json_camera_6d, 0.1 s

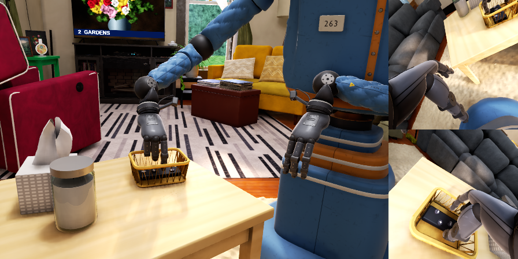R -104 90 833, -3 96 27, 28 27 -92, 36, tips 16 9 123, 26 79 125, 6 45 63, -14 43 57. L 284 87 790, 5 93 36, 64 -30 70, 96, tips 17 13 122, 29 -106 123, 6 -107 125, -18 -107 121. Camera 368, 3 -96 -27
{"right": {"position": [-0.104, 0.090, 0.833], "rotation": [0.959, -0.043, 0.281, 0.282, 0.265, -0.922], "gripper": 0.036, "thumb": [0.016, 0.009, 0.123], "index": [0.026, 0.079, 0.125], "middle": [0.006, 0.045, 0.063], "ring": [-0.014, 0.043, 0.057]}, "left": {"position": [0.284, 0.087, 0.790], "rotation": [-0.763, -0.200, 0.614, 0.645, -0.303, 0.702], "gripper": 0.096, "thumb": [0.017, 0.013, 0.122], "index": [0.029, -0.106, 0.123], "middle": [0.006, -0.107, 0.125], "ring": [-0.018, -0.107, 0.121]}}

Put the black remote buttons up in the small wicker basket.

{"right": {"position": [-0.100, 0.051, 0.822], "rotation": [0.959, -0.046, 0.280, 0.282, 0.265, -0.922], "gripper": 0.033, "thumb": [0.016, 0.012, 0.123], "index": [0.026, 0.079, 0.125], "middle": [0.006, 0.044, 0.069], "ring": [-0.014, 0.042, 0.062]}, "left": {"position": [0.284, 0.087, 0.790], "rotation": [-0.763, -0.200, 0.614, 0.644, -0.303, 0.702], "gripper": 0.096, "thumb": [0.017, 0.013, 0.122], "index": [0.029, -0.106, 0.123], "middle": [0.006, -0.107, 0.125], "ring": [-0.018, -0.107, 0.121]}}
